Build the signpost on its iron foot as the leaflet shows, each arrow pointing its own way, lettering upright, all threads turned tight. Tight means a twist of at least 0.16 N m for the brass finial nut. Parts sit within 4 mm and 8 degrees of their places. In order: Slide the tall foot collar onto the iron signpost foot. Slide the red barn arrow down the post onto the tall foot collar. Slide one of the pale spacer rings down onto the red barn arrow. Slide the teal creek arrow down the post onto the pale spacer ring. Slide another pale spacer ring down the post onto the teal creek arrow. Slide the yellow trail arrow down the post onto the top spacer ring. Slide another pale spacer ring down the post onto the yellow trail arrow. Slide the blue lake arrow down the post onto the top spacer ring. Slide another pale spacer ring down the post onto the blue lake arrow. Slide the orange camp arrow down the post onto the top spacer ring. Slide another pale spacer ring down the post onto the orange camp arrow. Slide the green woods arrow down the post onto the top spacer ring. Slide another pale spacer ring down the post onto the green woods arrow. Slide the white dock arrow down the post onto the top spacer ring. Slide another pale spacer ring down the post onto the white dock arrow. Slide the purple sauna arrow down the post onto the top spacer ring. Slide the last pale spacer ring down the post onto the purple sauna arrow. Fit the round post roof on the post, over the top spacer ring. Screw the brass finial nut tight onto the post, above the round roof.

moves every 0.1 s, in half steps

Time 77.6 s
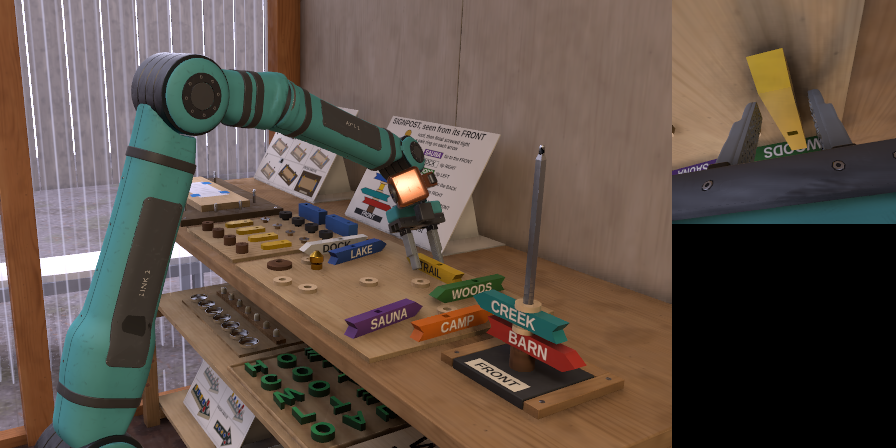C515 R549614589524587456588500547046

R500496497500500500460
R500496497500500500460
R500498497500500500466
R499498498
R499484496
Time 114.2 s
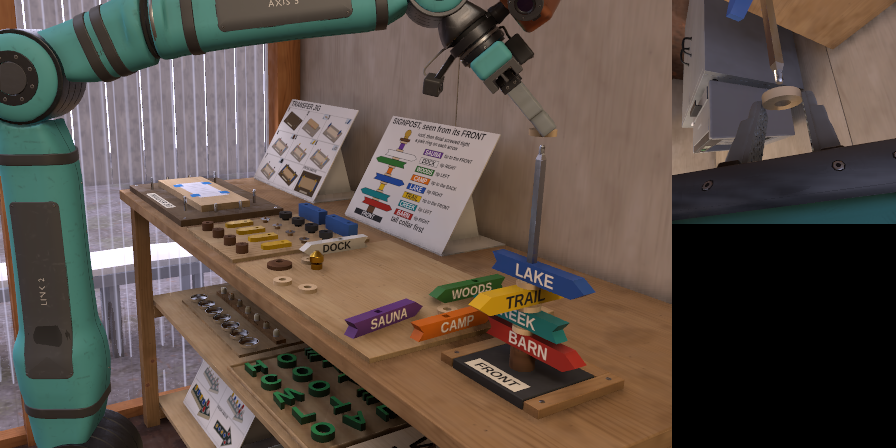C515 R569530479565574484525500597035

R498528500
R498534500
R496540500
R496544500
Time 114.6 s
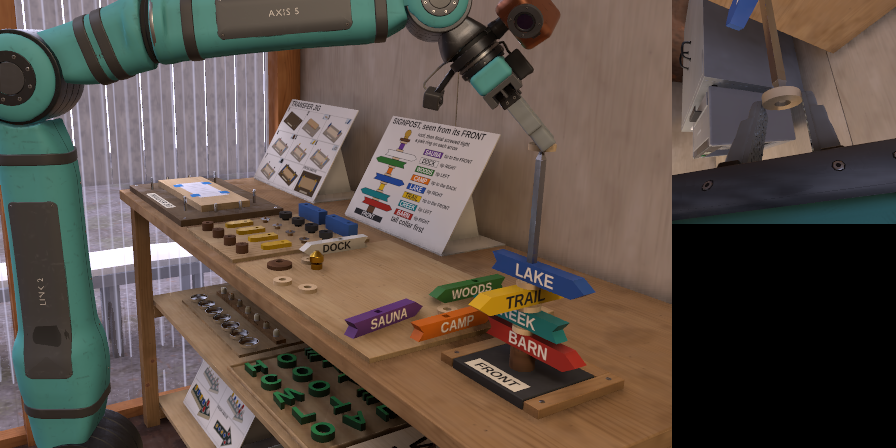C515 R569536479565575484525499597035

R496552500
R496560500
R498570500
R498576500
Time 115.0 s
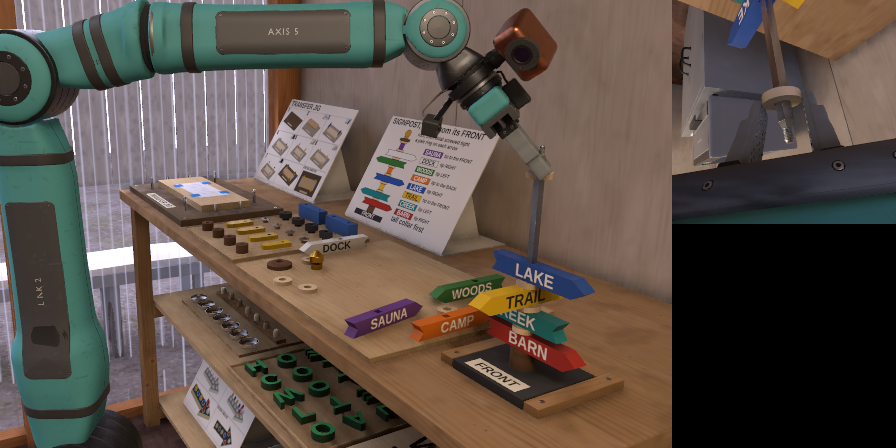C515 R569544479565575484525499597035

R496584500
R496590502
R496596502
R496596500
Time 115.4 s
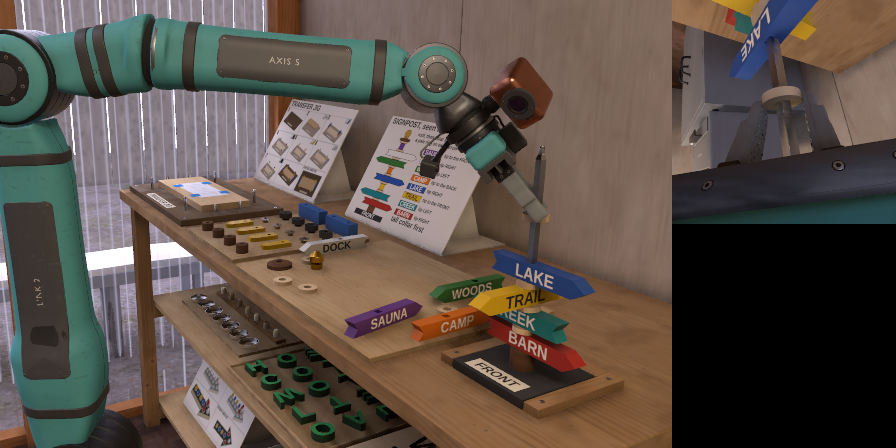C515 R569561479565574484525499597035

R496582500
R496564500
R496536500
R498516500
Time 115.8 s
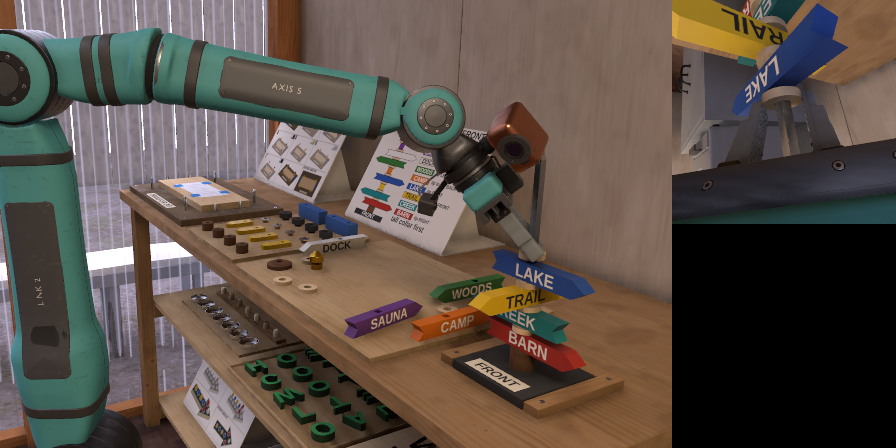C515 R569573479565575484525499597035

hold
hold
hold
R496498500500500498523
hold
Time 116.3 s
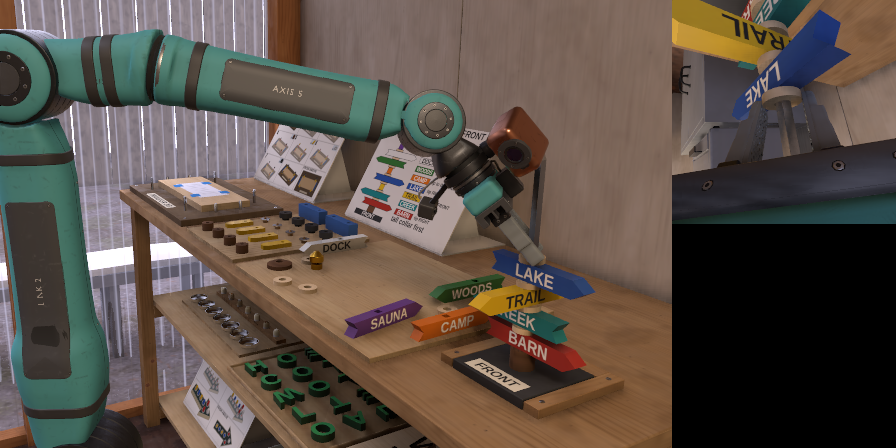C515 R569574479565575484525499597039

hold
R498496500
R486486506
R462470513498500502500
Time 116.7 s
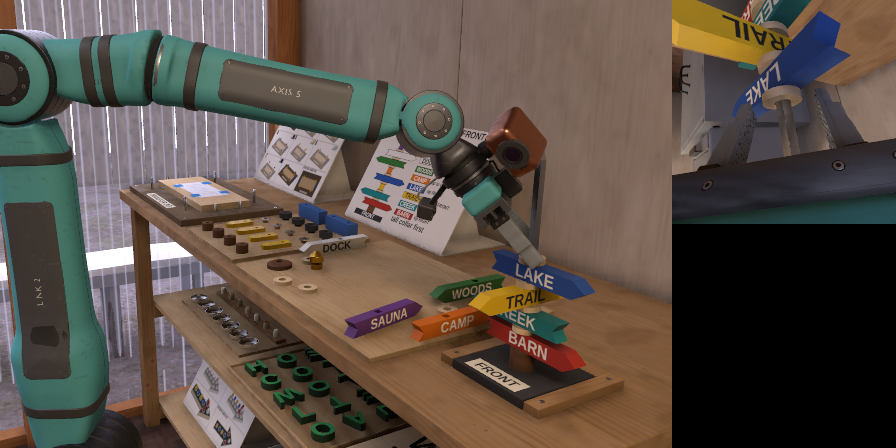C515 R569573479565574484525499597058

R429468528498492502500
R403482543498480502500
R394512555500462500500
R401536558500448500500
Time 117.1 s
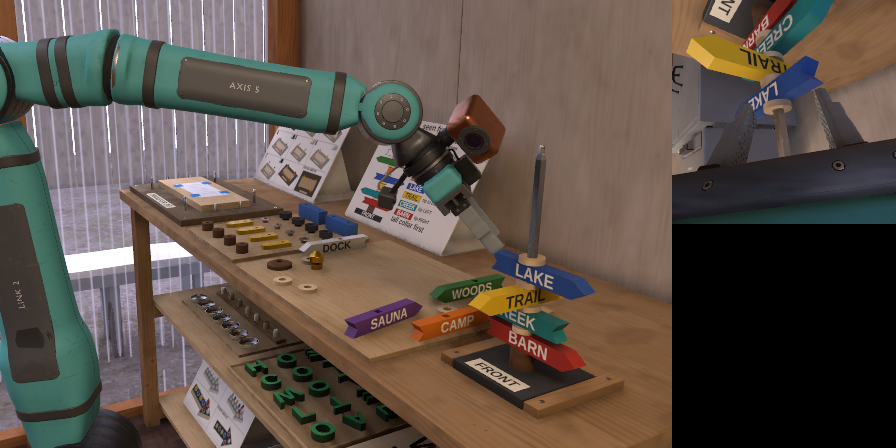C515 R554571486566575492512500599058

R411554559500438500490
R420566556500434500500
R426574556502430501500
R431580553502430501500
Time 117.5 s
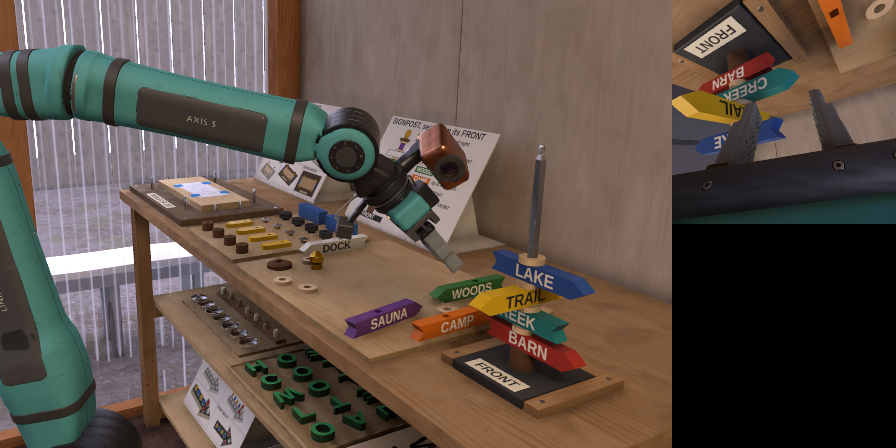C515 R541582495564575516475501597048

R438588552503434499500
R447594550503440499500
R463594545503454500500
R479586535501472501500
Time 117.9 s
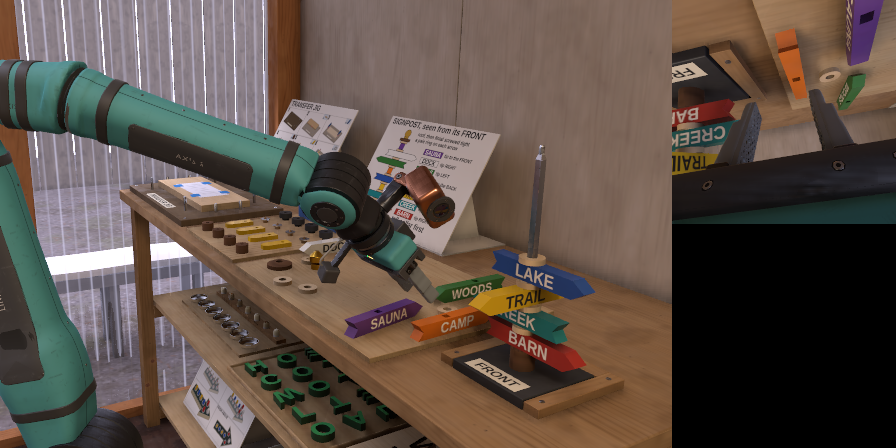C515 R533598503556574536446500584048

R492566524500486500500
R498540513
hold
hold
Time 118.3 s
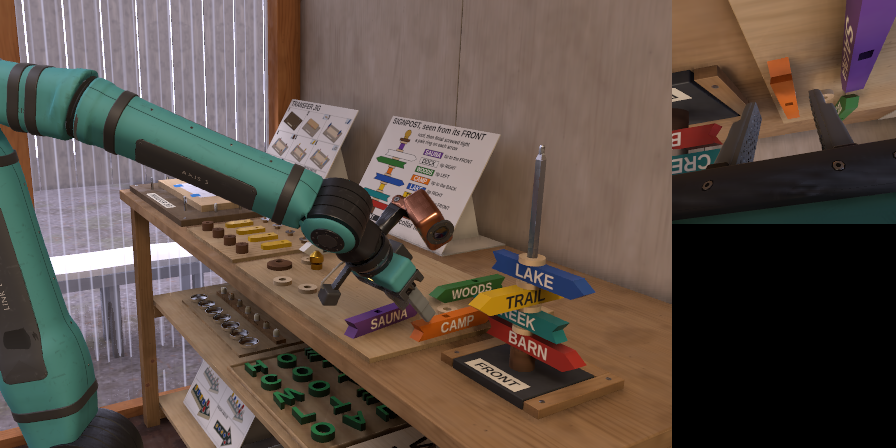C515 R533605506555574538443500582048

hold
hold
hold
hold
R500498497
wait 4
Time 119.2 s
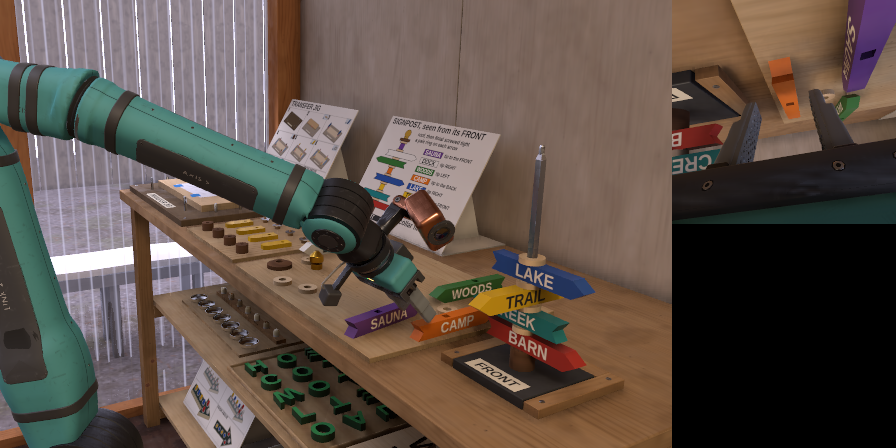C515 R533605505555574538443500582048

R505518506500502500500
R514538514500504500500
R520552517
R521546516
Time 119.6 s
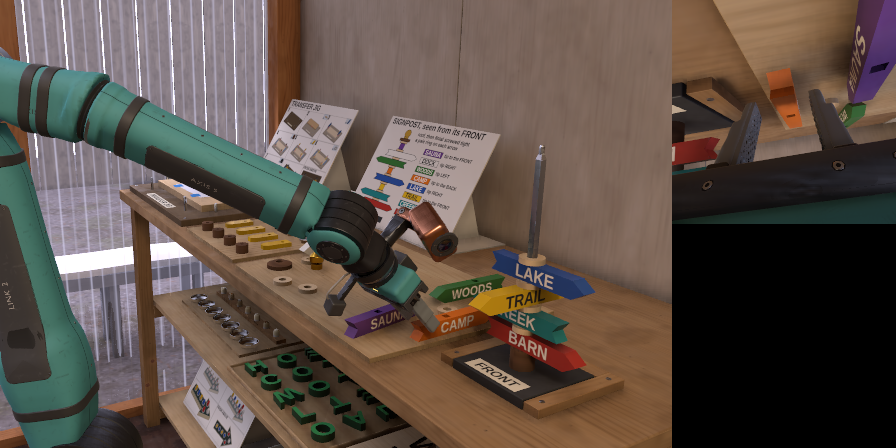C515 R535611507555575537444500583048

R513530509502502499500
hold
hold
R497498500500500500500
hold
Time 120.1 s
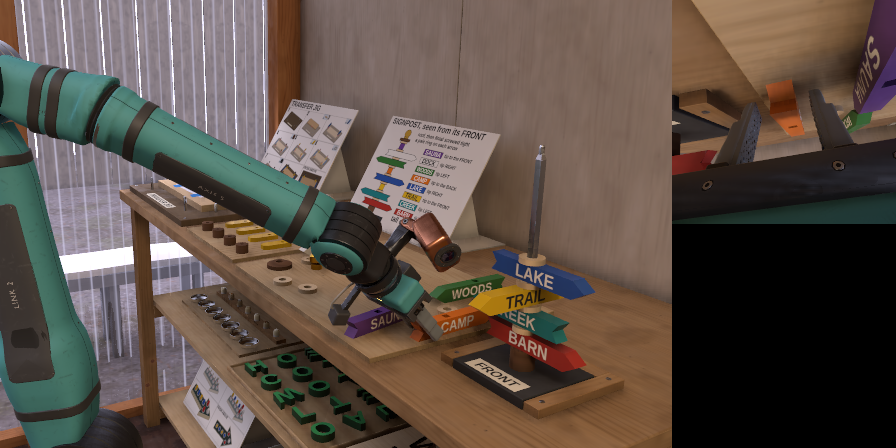C515 R537614508556574537445500583048

hold
hold
R499498498500500500460
R499498498500500500460
R499498498500500500460
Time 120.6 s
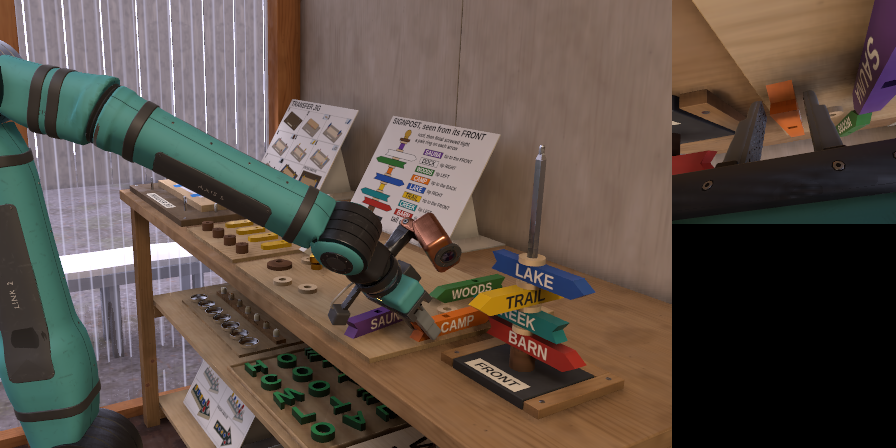C515 R537614508556574537445500583037

R500498500500500500474
hold
hold
R497484500
R499458498
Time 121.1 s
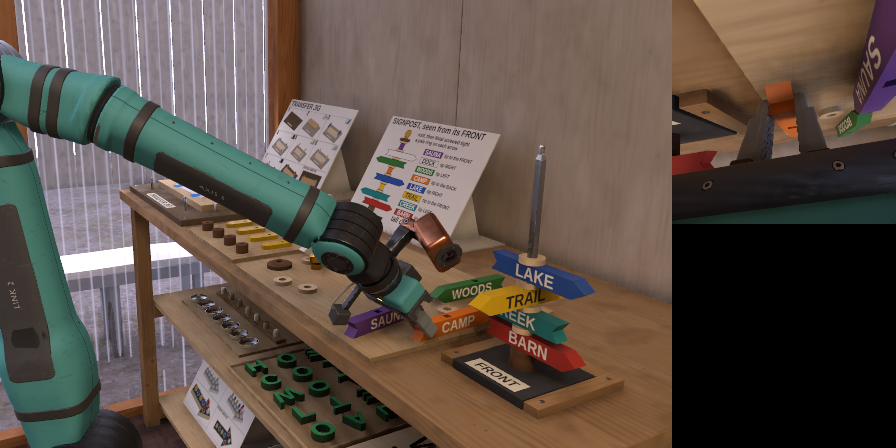C515 R537614508556574537445500583021

R500422494
R504390489
R508366482
R512354477502502499500
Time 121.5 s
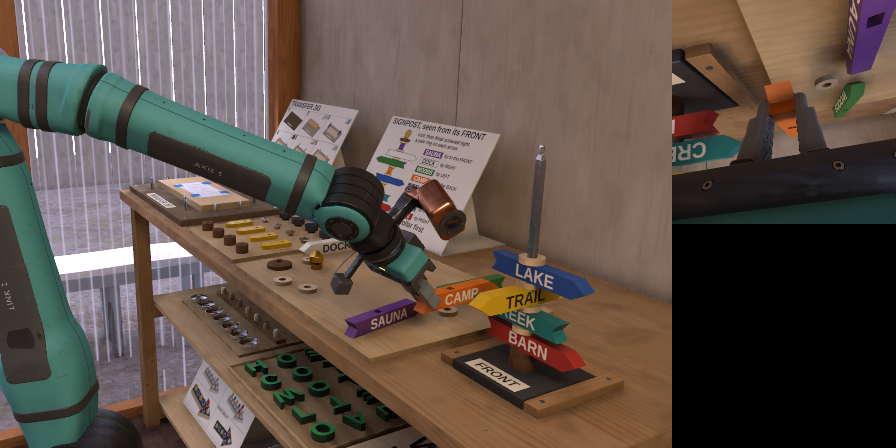C515 R537599507555575537445500583021

R516350470
R521350466502504499500
R524350460
R525352456500504500500
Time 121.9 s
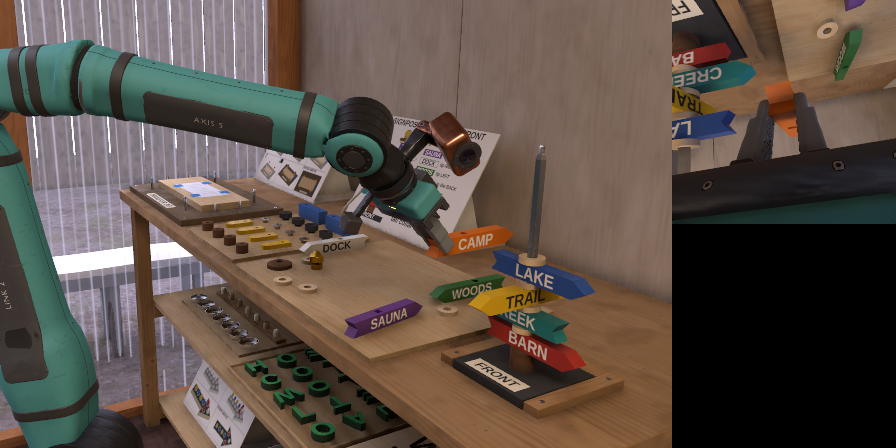C515 R541574502556574536446500584021

R527352452
R530356449499504499500
R534358442
R538362438499504499500
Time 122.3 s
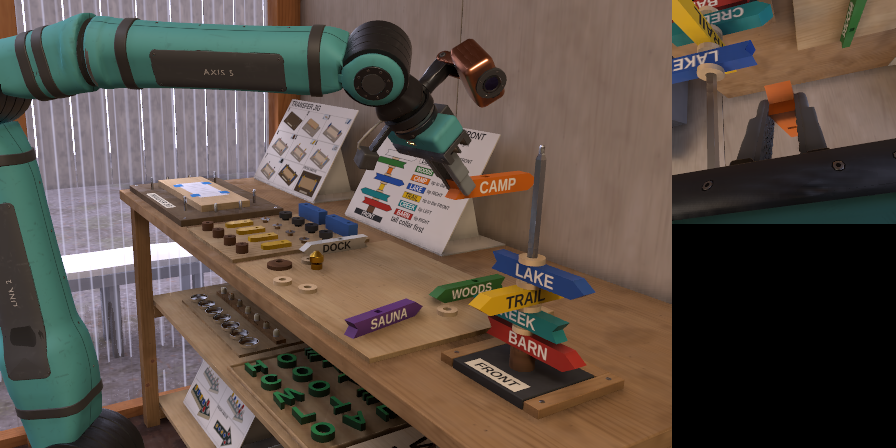C515 R546550494557575535448500585021

R542372428
R546388421
R549416418501502499500
R546450423
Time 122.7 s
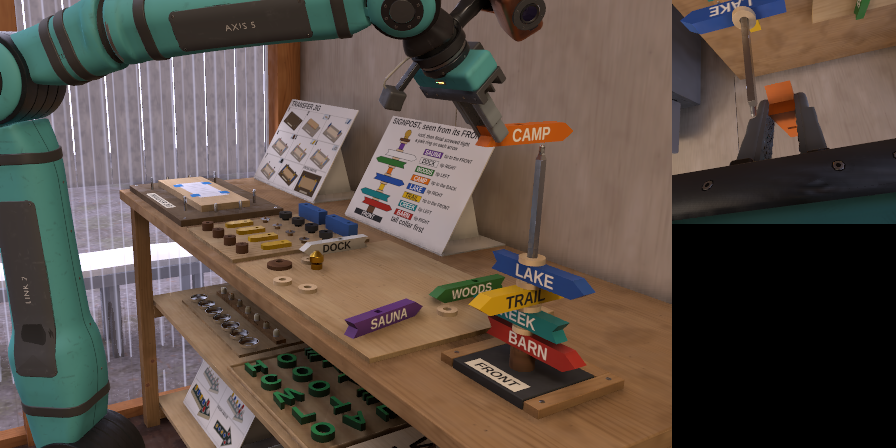C515 R552533483557575534448500586021

R537480440
R521494464
hold
hold
